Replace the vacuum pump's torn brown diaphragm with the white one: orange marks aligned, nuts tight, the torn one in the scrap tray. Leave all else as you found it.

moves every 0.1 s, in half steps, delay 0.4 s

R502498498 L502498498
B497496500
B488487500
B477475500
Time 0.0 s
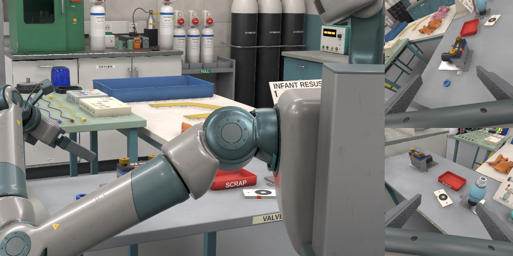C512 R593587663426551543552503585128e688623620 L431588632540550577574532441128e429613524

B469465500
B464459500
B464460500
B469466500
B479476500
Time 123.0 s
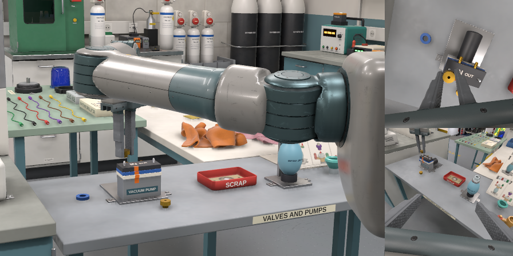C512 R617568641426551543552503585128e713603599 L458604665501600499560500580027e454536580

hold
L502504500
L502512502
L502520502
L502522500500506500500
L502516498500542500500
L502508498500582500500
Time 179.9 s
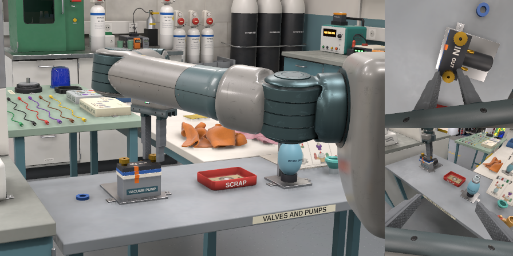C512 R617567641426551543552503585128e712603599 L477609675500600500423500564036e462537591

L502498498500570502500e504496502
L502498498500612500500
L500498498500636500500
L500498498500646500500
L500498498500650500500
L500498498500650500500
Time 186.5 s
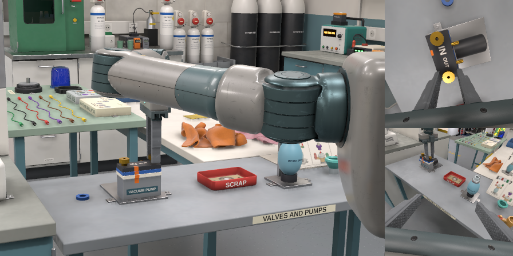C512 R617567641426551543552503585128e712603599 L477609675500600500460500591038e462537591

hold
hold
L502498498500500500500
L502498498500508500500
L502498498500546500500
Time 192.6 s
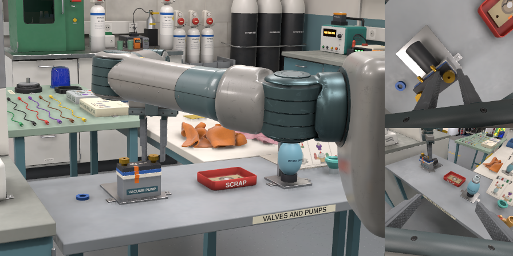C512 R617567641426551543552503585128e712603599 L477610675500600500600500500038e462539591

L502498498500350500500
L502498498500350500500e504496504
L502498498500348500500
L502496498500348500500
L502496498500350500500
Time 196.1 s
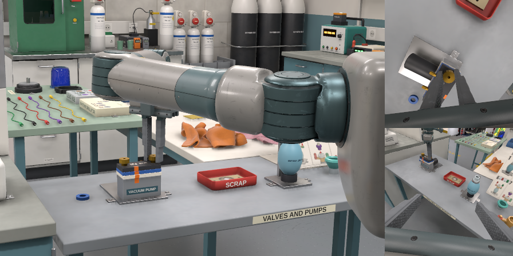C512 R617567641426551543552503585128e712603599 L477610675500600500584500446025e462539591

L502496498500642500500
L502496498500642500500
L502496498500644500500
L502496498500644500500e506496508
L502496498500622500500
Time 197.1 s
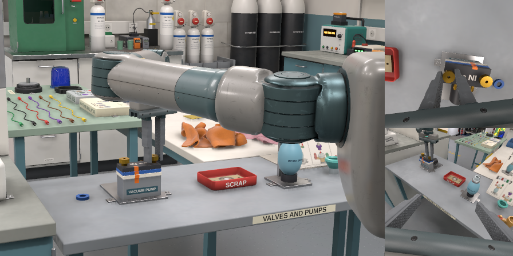C512 R617567641426551543552503585128e712603599 L477610675500600500420500440028e462539591

L502498498500528502500
L502498498500550502500
L502498496500550500500
L502498496500532500500
hold
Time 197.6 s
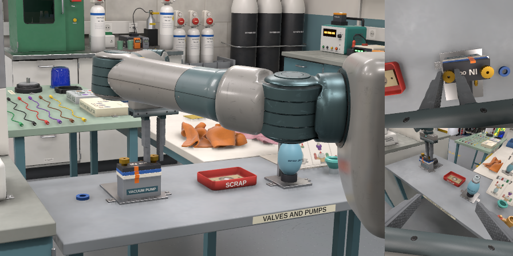C512 R617567641426551543552503585128e712603599 L476610675500600500410500455027e462539591

L502498498
hold
hold
L502498498500528500500
L502498498500550500500
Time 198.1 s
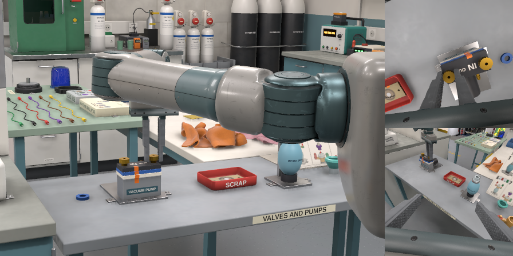C512 R617567641426551543552503585128e712603599 L477610675500600500402500478025e462539591

L502498498500552500500
hold
hold
hold
hold
hold
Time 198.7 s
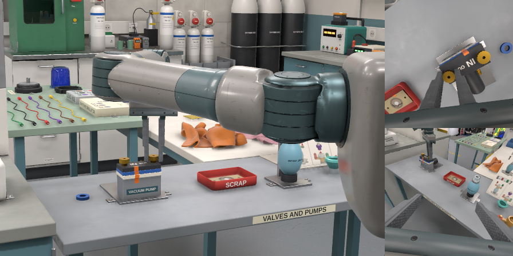C512 R618567641426551543552503585128e712603599 L477610675500600500400500498027e462539591

L502496498500504500524
hold
hold
hold
L502480498
L502450498
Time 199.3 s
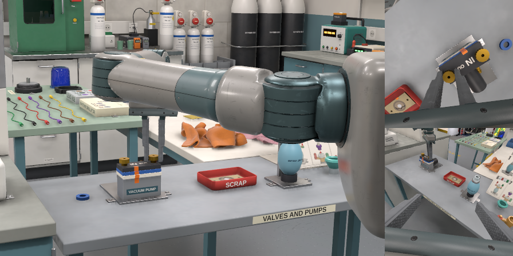C512 R617567641426551543552503585128e712603599 L477610675500600500400500502037e462540591

L506416490502496500500
L512390478500488500500
L519382458500478500500
L529386438500468500500
L535394421500460500500
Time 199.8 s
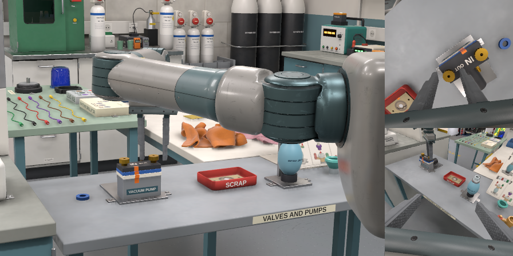C512 R617567641426551543552503585128e712603599 L477607675500600500400500503050e462539591

L539400413500456500500e473460454
L537412419498458500540
L531428433498466500540
L523450452498476500540
L514470472498486500540
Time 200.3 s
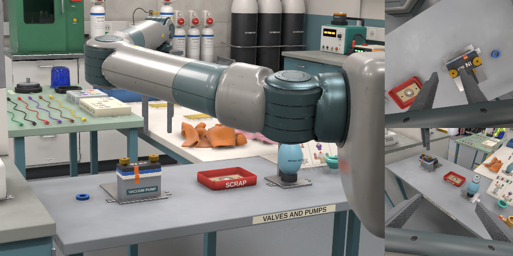C512 R617567641426551543552503585128e712603599 L480586667500600501401500488050e458531585

L508486486498494500540
L502494494498498498540
L502498498500500500537
L502498498500500500500
hold
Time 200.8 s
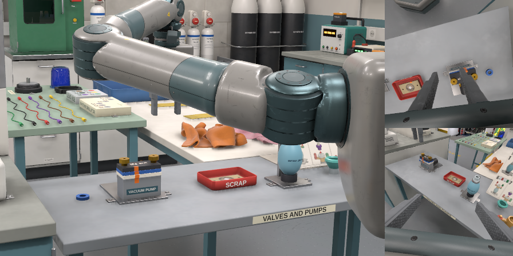C512 R618567641426551543552503585128e712603599 L486573655499600501406500466061e455525578

hold
hold
hold
hold
hold
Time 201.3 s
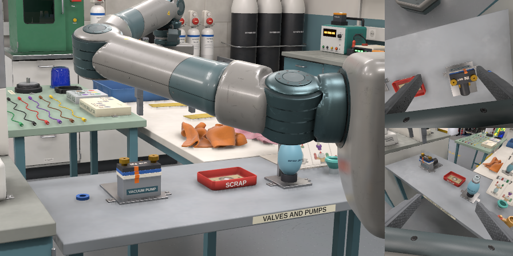C512 R617567641426551543552503585128e712603599 L486572655500600500406500465128e455525578

hold
hold
hold
hold
hold
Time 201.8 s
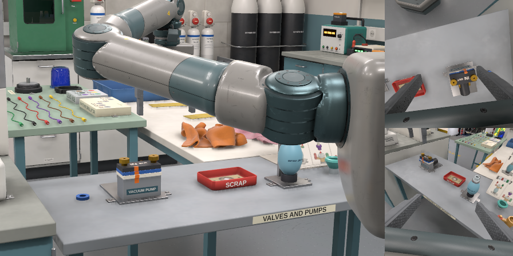C512 R617567641426551543552503585128e712603599 L486572655500600500406500465128e455525578

hold
hold
hold
hold
hold
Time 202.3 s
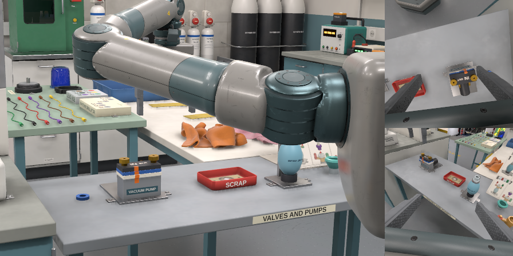C512 R617567641426551543552503585128e712603599 L486572655500600500406500465128e455525578

done
